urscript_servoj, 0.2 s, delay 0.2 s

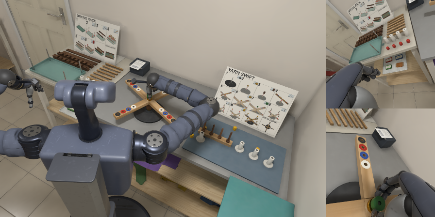R joints 95 50 -91 111 62 -73 62, 566 -184 137, 0 1 -100, 100 6 0, 23, tips 14 28 124, 24 66 125, 7 66 124, -10 41 57, -22 41 52. L joints 80 98 -50 133 90 -81 37, 379 372 242, 0 0 -100, -100 0 0, 96, tips 15 12 123, 21 -106 124, 4 -106 125, -13 -107 122, -28 -104 102. Torso joints 622. Base. Camera -445 -218 1009, 72 -4 -69, 1 -100 7
servoj([1.6562, 0.8794, -1.5812, 1.9406, 1.0885, -1.2654, 1.0809]) # right
rq_move(195) # right
set_thumb([0.014, 0.028, 0.124]) # right
set_index([0.024, 0.066, 0.125]) # right
set_middle([0.007, 0.066, 0.124]) # right
set_ring([-0.010, 0.041, 0.057]) # right
set_little([-0.022, 0.041, 0.052]) # right
servoj([1.4044, 1.7131, -0.8778, 2.3154, 1.5696, -1.4181, 0.6408]) # left
rq_move(0) # left
set_thumb([0.015, 0.012, 0.123]) # left
set_index([0.021, -0.106, 0.124]) # left
set_middle([0.004, -0.106, 0.125]) # left
set_ring([-0.013, -0.107, 0.122]) # left
set_little([-0.028, -0.104, 0.102]) # left
set_torso([0.622])
set_base([0.000, 0.000, 0.0000])

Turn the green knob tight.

servoj([1.6855, 0.6441, -1.6113, 1.8372, 1.0485, -1.7698, 1.8308]) # right
rq_move(232) # right
set_thumb([0.015, 0.030, 0.124]) # right
set_middle([0.006, 0.066, 0.124]) # right
set_ring([-0.010, 0.042, 0.057]) # right
set_little([-0.021, 0.041, 0.052]) # right
servoj([1.4085, 1.7074, -0.8711, 2.3107, 1.5740, -1.4283, 0.6402]) # left
set_torso([0.619])
set_base([0.000, 0.000, -0.0002])
